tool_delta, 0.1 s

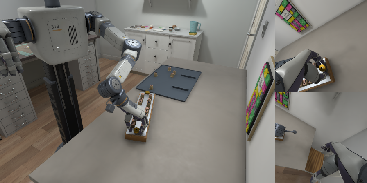R -348 173 446, 0 100 0, 73 0 -69, 96, tips 15 -12 123, 21 106 124, 4 106 125, -13 107 122, -28 104 102. L -5 520 565, -1 100 -1, -100 -1 5, 29, tips 15 -25 124, 24 -69 125, 6 -68 125, -10 -40 66, -21 -39 59. Base. Camera 1434, 0 50 86, 100 -1 0

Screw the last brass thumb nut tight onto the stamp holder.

R500500500 L499500499501499489491t500495500i500505500m501502500r500500499l501500500 B500500500
